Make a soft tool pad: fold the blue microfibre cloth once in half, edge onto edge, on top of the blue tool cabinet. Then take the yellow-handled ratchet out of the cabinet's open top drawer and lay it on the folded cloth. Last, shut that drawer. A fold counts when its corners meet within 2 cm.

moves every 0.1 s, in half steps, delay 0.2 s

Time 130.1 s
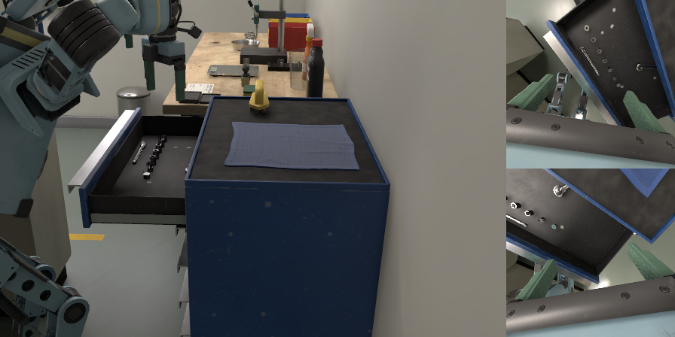C524 R449595576500600499570500429110e426546503 L419586656499600500570501428110e353544693

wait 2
R504498499502502500500
R513498495504504499500
R522496492506506499500
R531496488508510500500e507528485
R538496485511512498500e510538482
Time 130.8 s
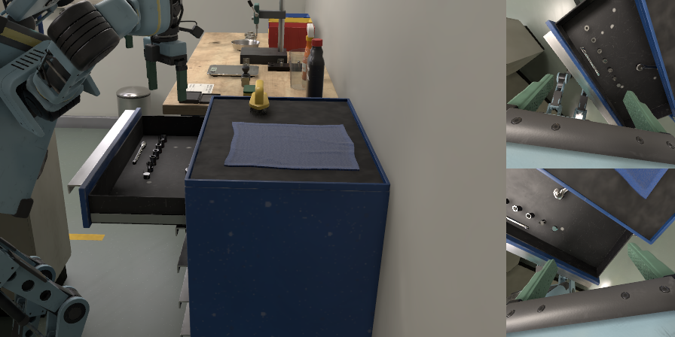C524 R451595575500600502568501427110e426547502 L419586656499600501570501428110e353544693

R545498483511514498500e510542480
R551500480513516499500e514546482
R558504477514518501500e518554483
R562508476514518501500e521560486
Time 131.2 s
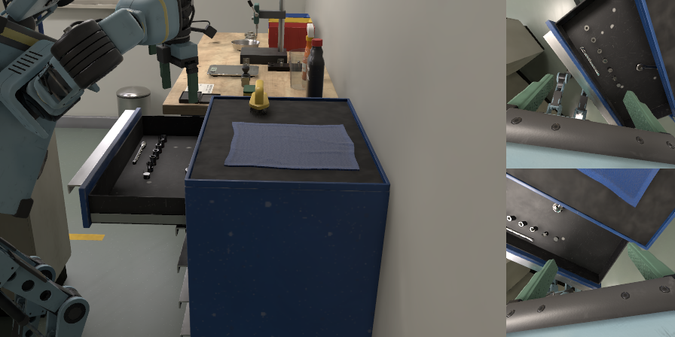C524 R461594571502599511560508420110e428557497 L419586656499600501570501428110e353544693

R564514479512518502500e526562493
R565520481509518504500e531562500
R566526485509516504500e534564505
R567530492507516504500e536562512
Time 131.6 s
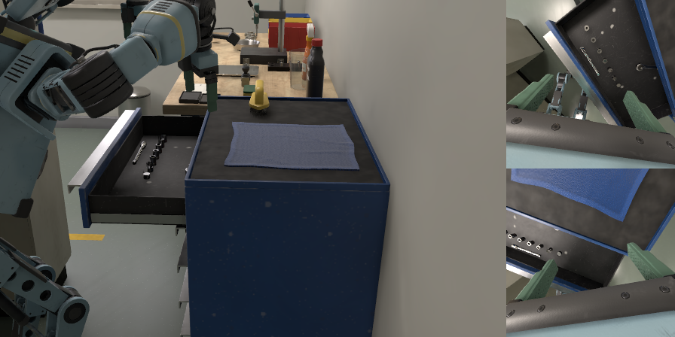C524 R473596567501598519550516415110e432567495 L419586656499600501570501428110e353544693

R566534498505516505500e541558521
R564536505503514507500e548554533
R561534513499512506500e549546537
R557532520495510505500
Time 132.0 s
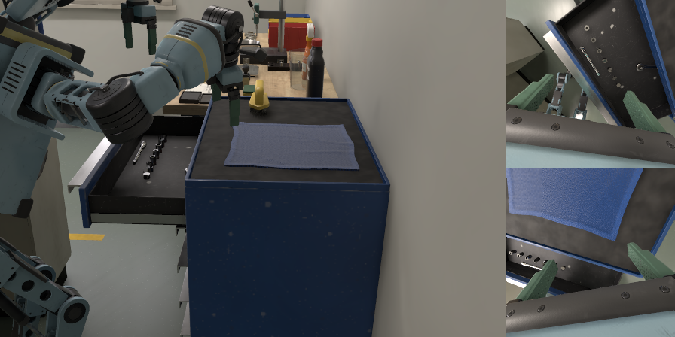C524 R487603565500597524539523411110e440580498 L419586656499600501570501428110e353544693

R554526526493508503500
R551522529489508502500e544518554 Le500500500
R547514530488508499500e542504554
R546506532486506499500e539494555
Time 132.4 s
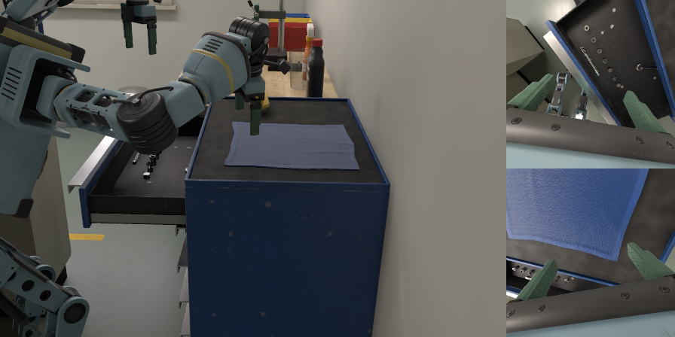C524 R499610570497598521531521407110e451589508 L419586656499600501570501428110e353544693

R540502533484506497500e537492559
R535494528485506495500e530488551
R530488525485506495500e525482548
R526482520485506493500e520480543
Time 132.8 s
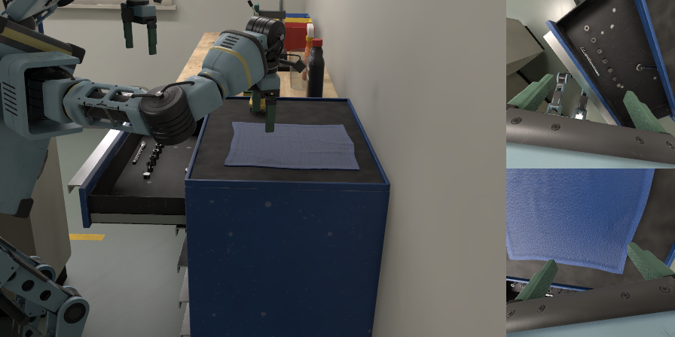C524 R509611577500600509526509404110e460588523 L419586656499600501570501428110e353544693

R523480519487506493500e516480538
R519482514489504494500e514480532
R516484510491504494500e511484527
R511486506493504496500e508488520
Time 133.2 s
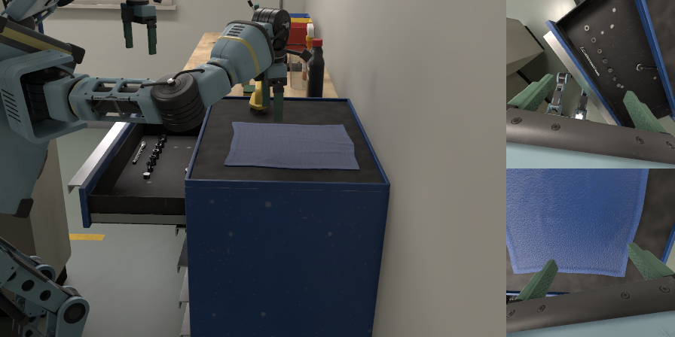C524 R514607581503600500523499403110e463585530 L419586656499600501570501428110e353544693

R505490505495502497500e503488513 Le500498498
R504494503
hold
R500500500500500500500
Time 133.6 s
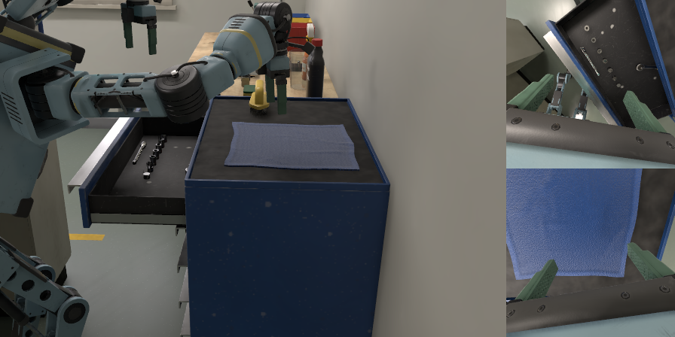C524 R516604582506600495521493402110e465582534 L419586656499600501570501428110e353544693

hold
hold
R493504513500502500495
R488508530500504500483
R479514551498506500500
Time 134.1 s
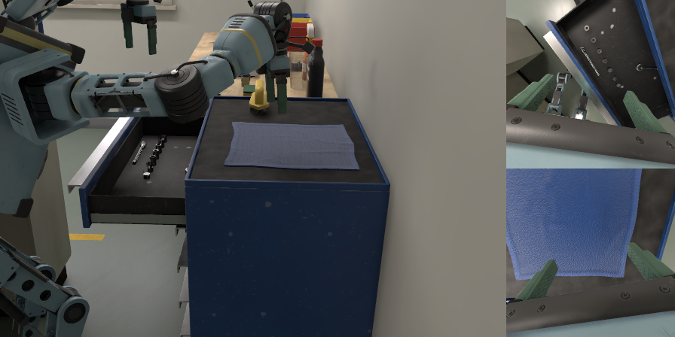C524 R516605583507600494520493402105e465582535 L419586656499600501570501428110e353544693

R471520568498510498486e510500529
R465524578500512498500e511498535
R462524584500512500485e510494541
R461524588500510500500e510494549
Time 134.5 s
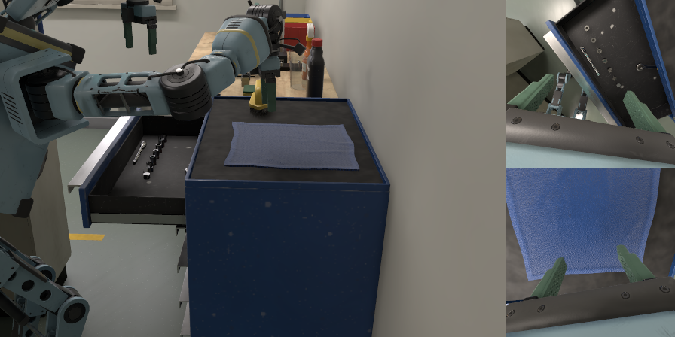C524 R511608595508599493515492401079e466582539 L419586656499600501570501428110e353544693

R461524590500510498485
R461526588500512498500
R463524586500512498488e506488560
R464524582500512500500e502486560
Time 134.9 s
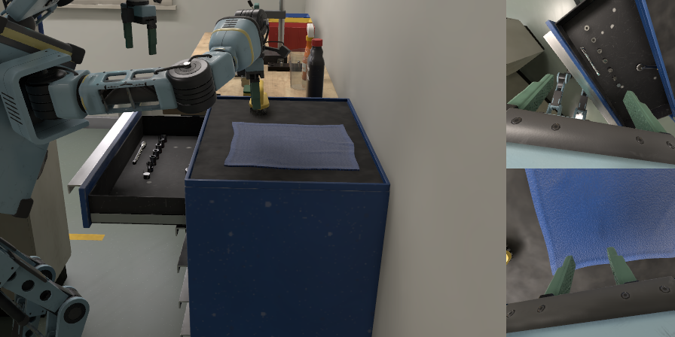C524 R503613614508599492506492401050e468581549 L419586656499600501570501428110e353544693

R468520573500510500495e500494557
R476518556500508500500
R484512537
R492506517
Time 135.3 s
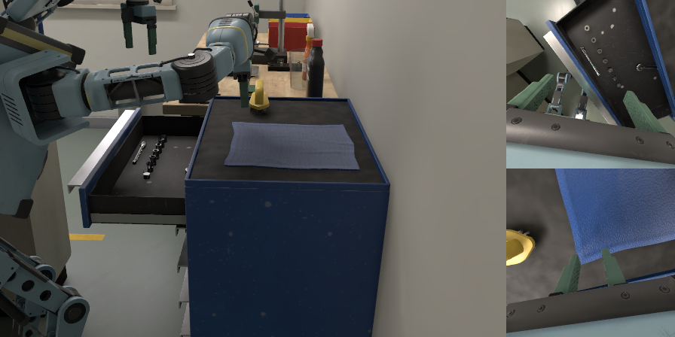C524 R495618631508599491498491400034e469580562 L419586656499600501570501428110e353544693

hold
hold
R501520496
R501540494
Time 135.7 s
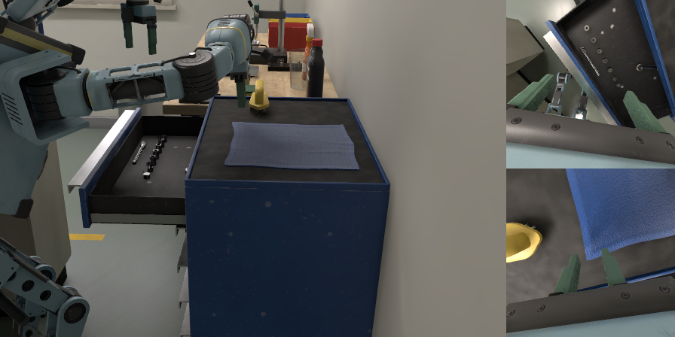C524 R494619634508599491497491400034e469580566 L419586656499600501570501428110e353544693

R504550493
R503550495
R500544498
R500530500
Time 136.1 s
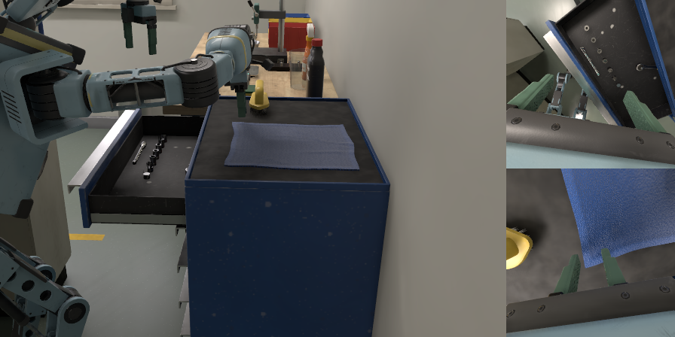C524 R495628633508599491497491400034e469584565 L419586656499600501570501428110e353544693

R500516500
hold
hold
hold
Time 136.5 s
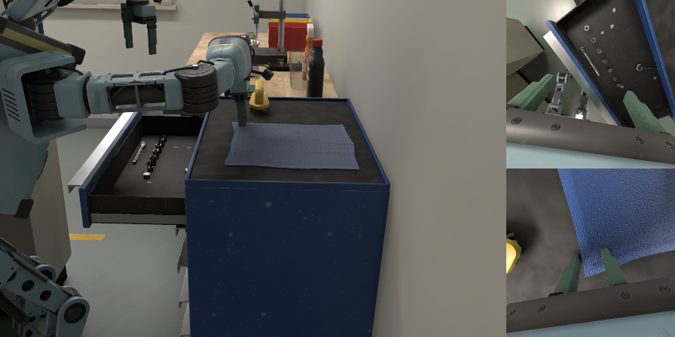C524 R495633633508599491497491400034e469587564 L419586656499600501570501428110e353544693

R500508500
R500514500
hold
hold
hold
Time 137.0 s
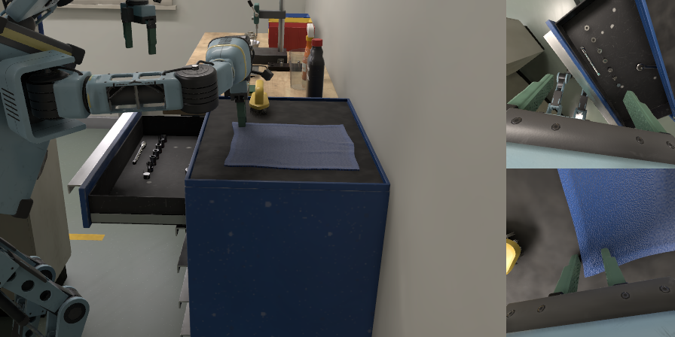C524 R495633633508599492497492400034e469587563 L418586656499600501570501428110e353544693

R500510500498502500490
R500508500498502500490
R500506498498500500490
R500504498500500500490
R500504498500500500490
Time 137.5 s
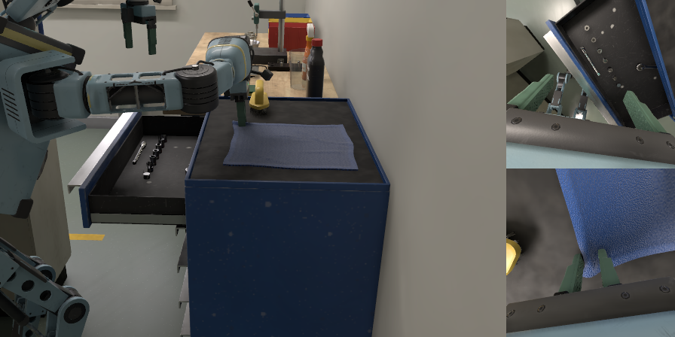C524 R494633633509599491496491400023e469587564 L418586656499600501570501428110e353544693

R500504500500500502492
R501488496500500500493
R502468492500500500500e499478496
R501446484
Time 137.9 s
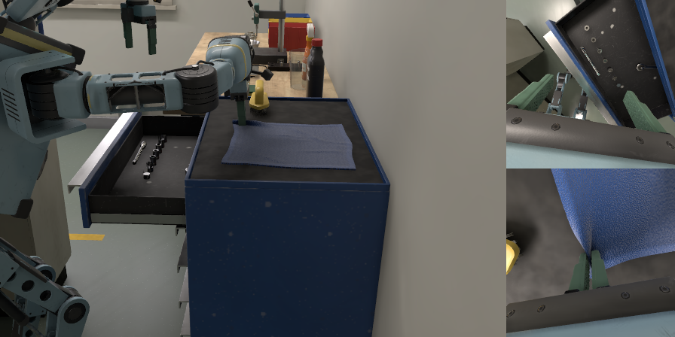C524 R494633632508599491496491400005e469587563 L418586656499600501570501428110e353544693

R499432475
R497428454502500500490
R497424436506500499500
R495430419506500499500
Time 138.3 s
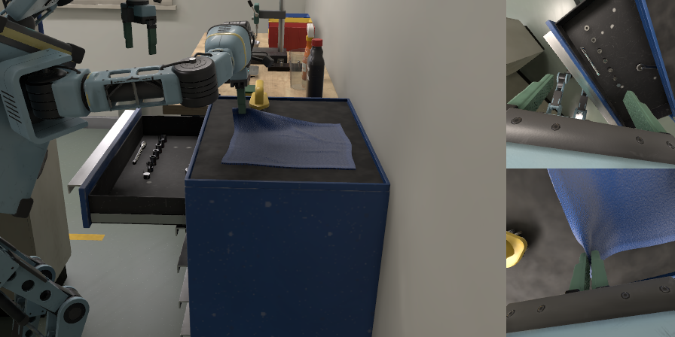C524 R494619626508599492496492400004e469581558 L419586656499600500570501428110e353544693

R494438413506500499500
R495454407508500500500
R495470409508500502500
R495480425506500501500
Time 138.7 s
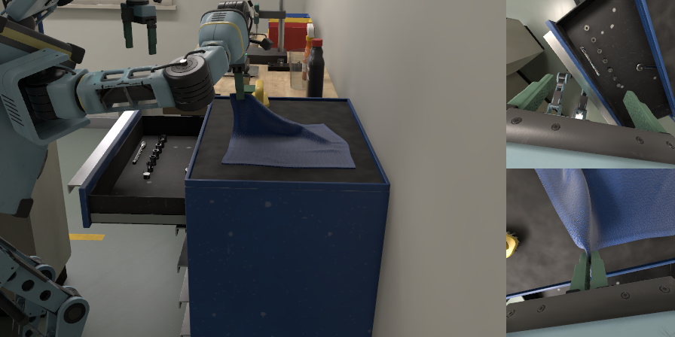C524 R493607611509600497496497400004e467579545 L419586656499600501570501428110e353544693

R497488448504500501500
R497496475
hold
R500500500
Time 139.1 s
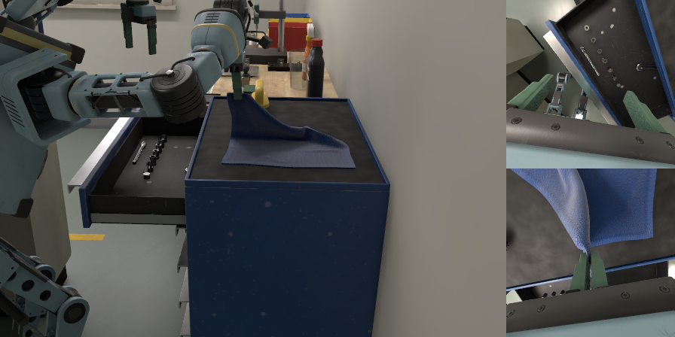C524 R492603596509600501496502400004e463581530 L419586656499600501570501428110e353544693

hold
hold
hold
hold
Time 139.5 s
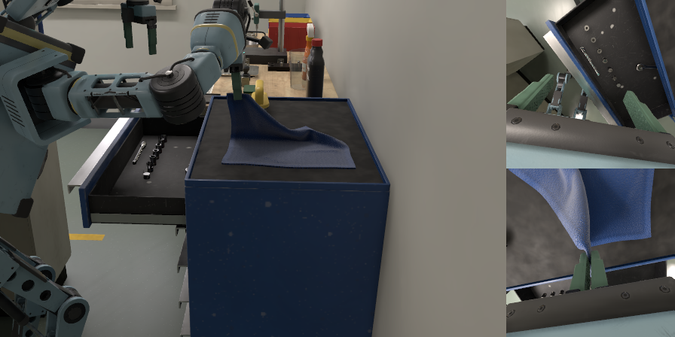C524 R492603596508600501496502400004e463581530 L419586656499600501570501428110e353544693

hold
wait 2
R499510487502500498500
R498520473
R497532454504500501500
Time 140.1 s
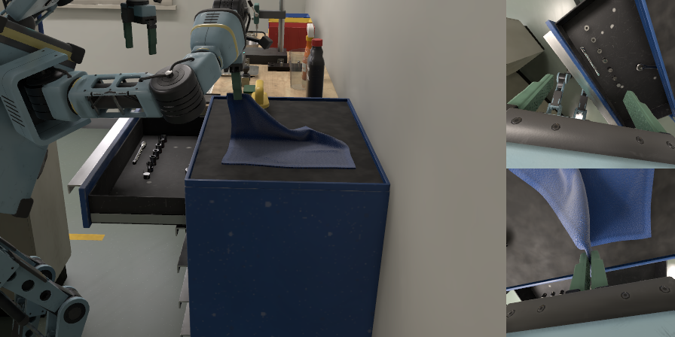C524 R492604595509600502496502400004e462581528 L419586656499600500570501428110e353544693

R496542442506500501500
R495546436506500499500
R493546435506500499500
R493548437
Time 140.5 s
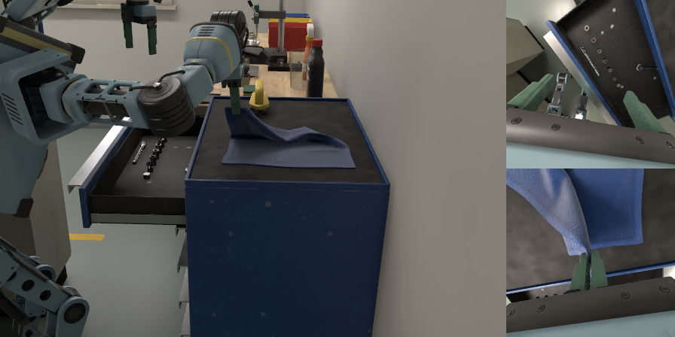C524 R491611585509599505496505400004e458585519 L419586656499600501570501428110e353544693

R496548442504500501500
R497546454
R499542465
R499536475
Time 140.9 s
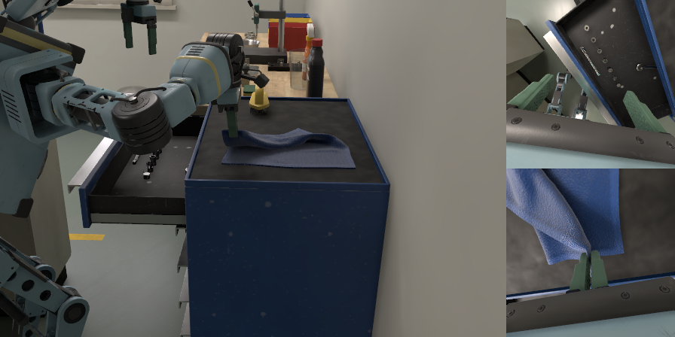C524 R490622571509599508496508400004e447589503 L419586656499600501570501428110e353544693

R500532482500500500532
R501518488
hold
hold
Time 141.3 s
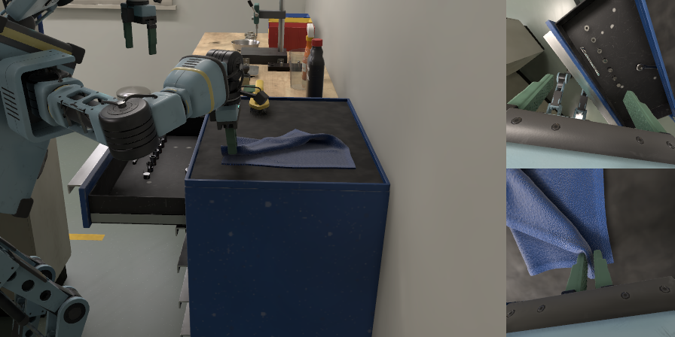C524 R490629567509599508496508400019e443590500 L419586656499600501570501428110e353544693

hold
hold
R500494500
R500478500
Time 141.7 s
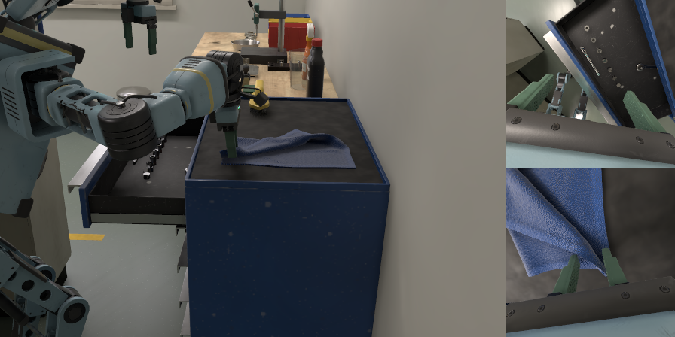C524 R490629567509599508496508400036e443590499 L419586656499600501570501428110e353544693

R504462503
R515448517501492496500
R529446535499482494500
R546464555498472491500
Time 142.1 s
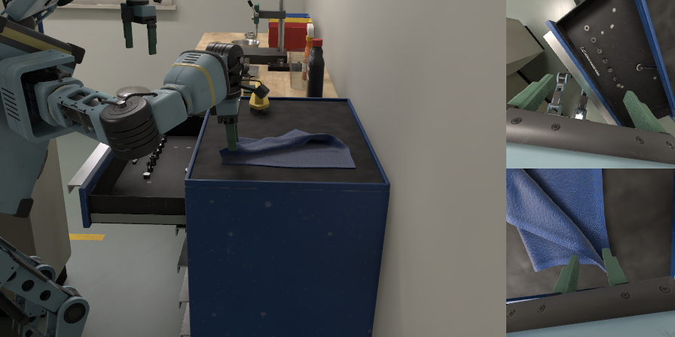C524 R491623567509599508497508400036e444589500 L419586656499600501570501428110e353544693

R557488567498466489500
R561500570499466487500e541488556 Le498500500
R561502568499466485500
R561500568499464485500
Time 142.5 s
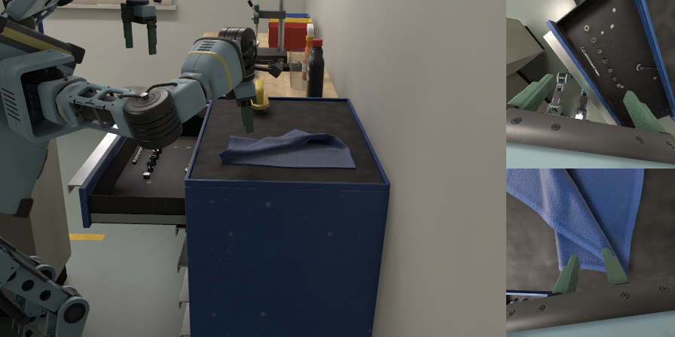C524 R503617581514598510522507403036e455587514 L419586656499600501570501428110e352544693

R560504572499464487500
R562502572499464487500
R563502570499464485500
R561502570499466485500
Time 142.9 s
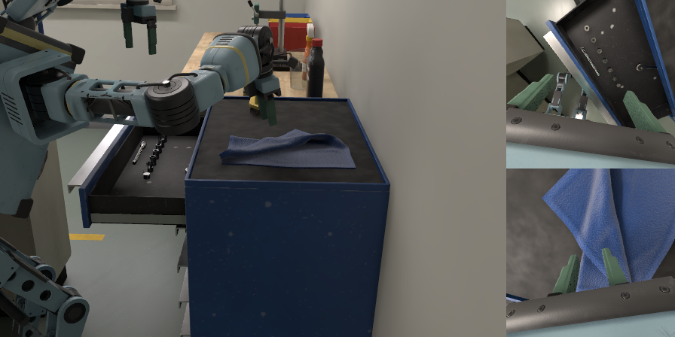C524 R516617596520597514548502412036e463585528 L419586656499600501570501428110e352544693

R559502570499466485500e520488568
R559502570499466485500
R559500568499466485500
R548502555500472490500
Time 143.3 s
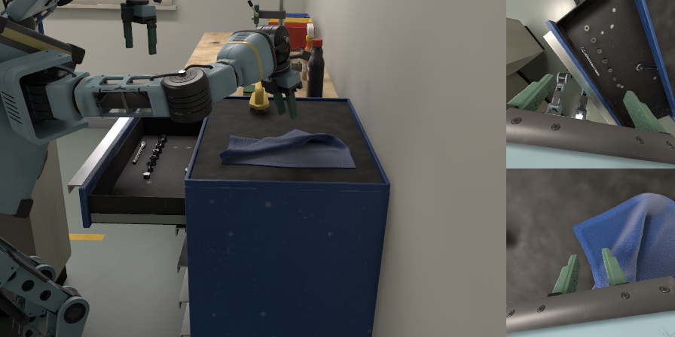C524 R527618610524595518567497425036e466584539 L419586656499600501570501428110e352544693

R534500540500480492500
R520500521499490494500
hold
hold
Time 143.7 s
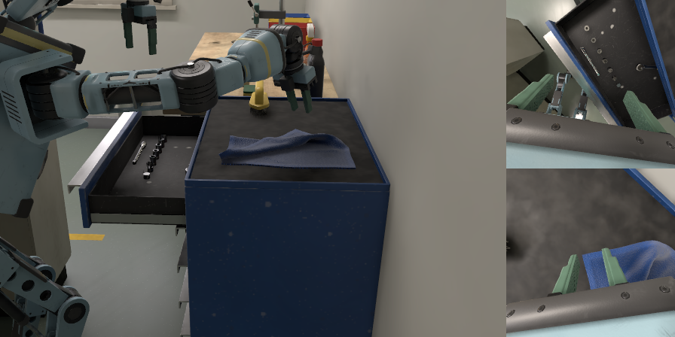C524 R536618620527594522579492439036e469583554 L419586656499600501570501428110e352544693

hold
hold
R496514497498500502500
R491528494495502505500
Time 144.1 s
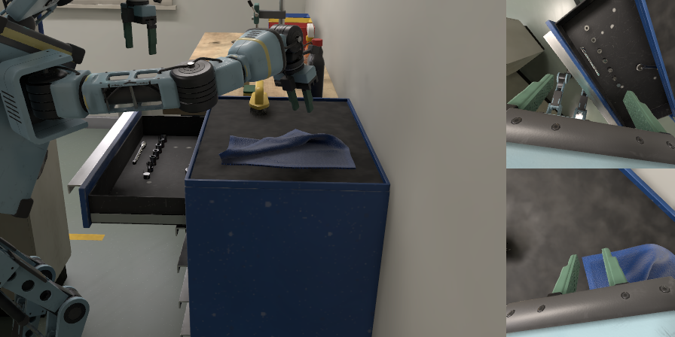C524 R537618620528594522579491439036e469583555 L419586656499600501570501428110e352544693

R488544491492504507500
R486552489492504507500
R489550492493502505500
R495538497497500504500
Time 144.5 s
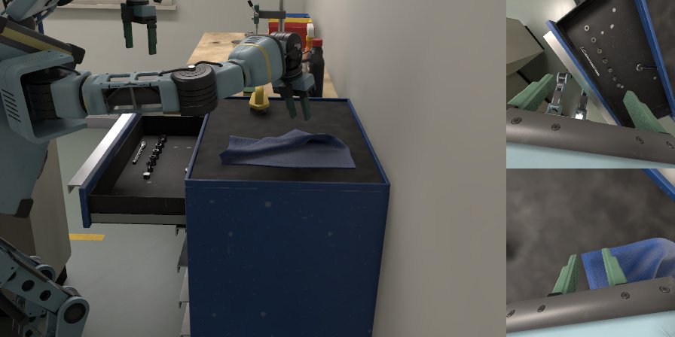C524 R535625619525595517578491438036e469585554 L419586656499600501570501428110e352544693

R496530501500500502500
R498522500500500500464
R500512500
R502508498
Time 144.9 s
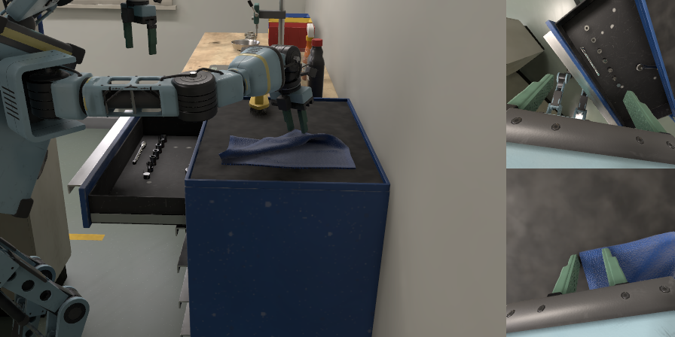C524 R533633618523596515578491438029e469589553 L419586656499600501570501428110e352544693

R500506500
hold
R500506500500500502500
R502504500
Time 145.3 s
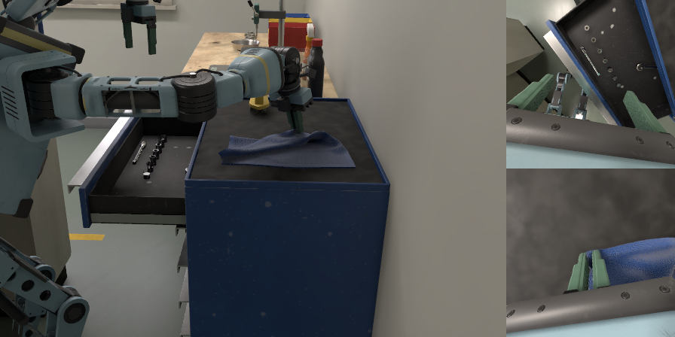C524 R533633618523596515578491438008e469589553 L418586656499600501570501428110e352544693

R502490498
R505474495e500482502
R510454490
R511438486500504498500
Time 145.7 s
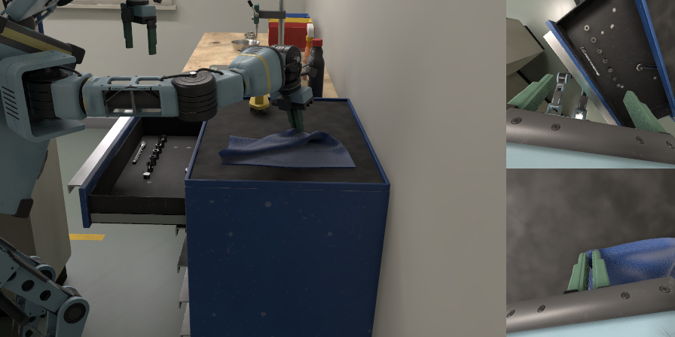C524 R534631618523596515578491438007e469587553 L419586656499600501570501428110e352544693

R516430473503512496500
R524430456507522497500
R528436443509528496500
R529444439509532494500
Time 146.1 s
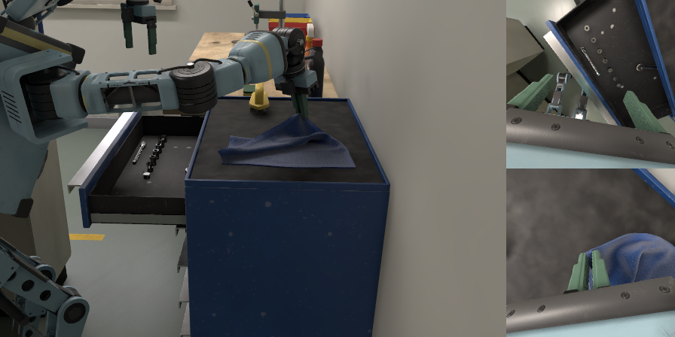C524 R538616612525595515572492431007e469582552 L419586656499600501570501428110e352544693

R529456439509534494500
R531470439509534494500
R531482439509534494500e494494470
R529488441509532494500e491494465
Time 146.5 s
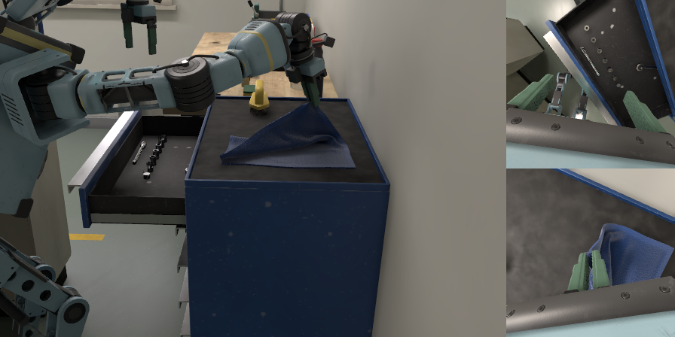C524 R543607600532593515555494417007e468580547 L419586656499600501570501428110e352544693

R523492450507526495500
R518494461507520495500
R510498480505512497500
hold
